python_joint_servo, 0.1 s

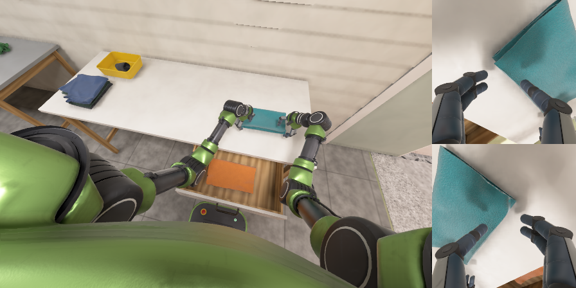R joints 14 22 85 43 -76 125, 670 -268 864, 16 14 -98, -73 -65 -21, 55, tips 0 -37 145, 12 36 147, -12 35 147. L joints -20 24 83 22 -58 154, 660 -41 864, 15 -15 -98, 71 -67 21, 55, tips 0 37 146, 12 -35 146, -12 -36 147. Torso joints 596. Base. Camera 98 14 1583, 47 11 -88, 22 -97 0
right.servo_j([0.244, 0.390, 1.476, 0.744, -1.323, 2.184])
right.gripper.move(0.055)
right.move_thumb(0.000, -0.037, 0.145)
right.move_index(0.012, 0.036, 0.147)
right.move_middle(-0.012, 0.035, 0.147)
left.servo_j([-0.352, 0.413, 1.441, 0.377, -1.012, 2.679])
left.gripper.move(0.055)
left.move_thumb(0.000, 0.037, 0.146)
left.move_index(0.012, -0.035, 0.146)
left.move_middle(-0.012, -0.036, 0.147)
torso.move(0.596)
base.move(0.000, 0.000, 0.000)

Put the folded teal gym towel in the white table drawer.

right.servo_j([0.238, 0.402, 1.415, 0.739, -1.287, 2.155])
right.gripper.move(0.056)
right.move_thumb(0.000, -0.038, 0.146)
right.move_middle(-0.012, 0.036, 0.147)
left.servo_j([-0.352, 0.433, 1.369, 0.380, -0.977, 2.662])
left.move_index(0.012, -0.036, 0.146)
